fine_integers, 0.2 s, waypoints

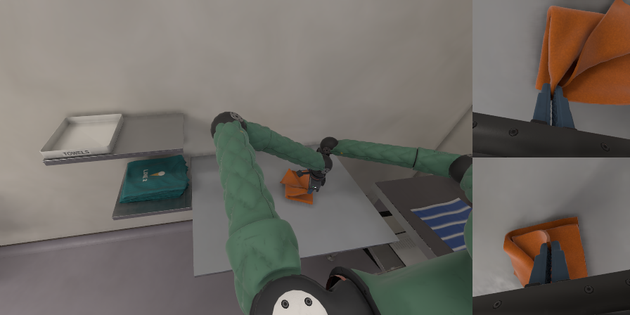R 867 -196 83, 21 16 -97, -39 -89 -23, 4. L 705 -134 85, 7 -1 -100, 92 -39 7, 5. Base. Camera 31 334 966, 73 -9 -67, -10 -99 2
86652,-19598,8326,-28644,6137,-2490,372,70451,-13448,8531,25830,17043,924,468,0,0,0

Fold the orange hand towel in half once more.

88522,-15412,12987,-30447,6331,-2050,587,72460,-9109,12428,23977,15982,-3477,0,-1,-1,9
